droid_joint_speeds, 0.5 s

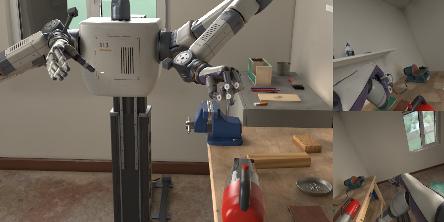R joints 69 42 -50 144 -145 86 -60, 469 -42 342, 40 75 -52, 92 -36 18, 96, tips 15 -12 123, 21 106 124, 4 106 125, -13 107 122, -28 104 102. L joints -35 136 21 128 -155 89 -34, 576 381 294, 69 34 -64, -36 -61 -71, 0, tips 21 -44 80, 17 -48 124, 6 -44 74, -10 -40 66, -22 -39 60. Torso joints 722. Camera 1674 319 622, -95 -9 -31, -9 100 0

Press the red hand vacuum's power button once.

[0.00, 0.00, 0.00, 0.00, 0.00, 0.00, 0.00, 0.00, 0.000, 0.000, 0.000, 0.000, 0.000, 0.000, 0.000, 0.000, 0.000, 0.000, 0.000, 0.000, 0.000, 0.000, 0.000, 0.01, 0.00, 0.00, 0.02, 0.01, 0.01, 0.00, 1.00, 0.000, 0.000, 0.000, 0.000, 0.000, 0.000, 0.000, 0.000, 0.000, 0.000, 0.000, 0.000, 0.000, 0.000, 0.000, 0.000]
